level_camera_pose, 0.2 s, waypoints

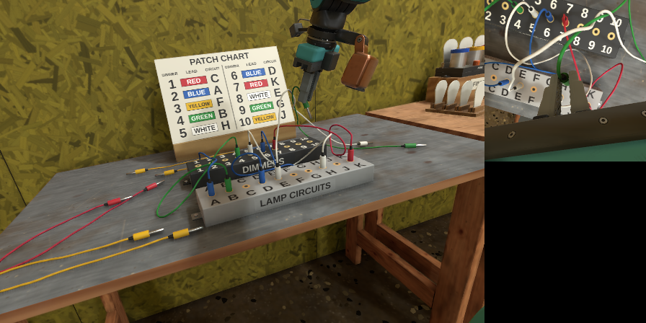R 145 106 663, -24 94 25, 69 -2 72, 12. Camera 312, -4 36 93, 99 11 0
R536526416476594525569498572012

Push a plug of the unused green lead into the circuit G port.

R532529400467586538575499566000
